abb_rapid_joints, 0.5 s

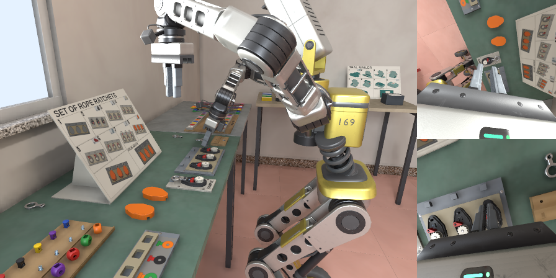R joints 106 23 -110 115 -105 72 -85, 426 -43 50, 38 1 -93, 3 -100 0, 5. L joints 153 53 -127 90 -56 108 94, 390 330 313, 0 0 -100, 90 -44 0, 18. Torso joints 287. Base. Camera 89 1001 425, 28 -91 -31, -96 -29 0
T_ROB_R: MoveAbsJ [105.8,22.7,-110.0,115.4,-105.4,71.9,-85.2], vmax, fine, tool0;
T_ROB_R: g_MoveTo 5.5;
T_ROB_L: MoveAbsJ [152.7,53.4,-126.5,90.1,-56.3,107.6,94.1], vmax, fine, tool0;
T_ROB_L: g_MoveTo 17.9;
Set_torso [287.3];
Set_base [0.0,0.0,0.0];

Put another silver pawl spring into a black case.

T_ROB_R: MoveAbsJ [104.9,23.0,-110.9,115.8,-107.1,71.3,-84.6], vmax, fine, tool0;
T_ROB_R: g_MoveTo 6.0;
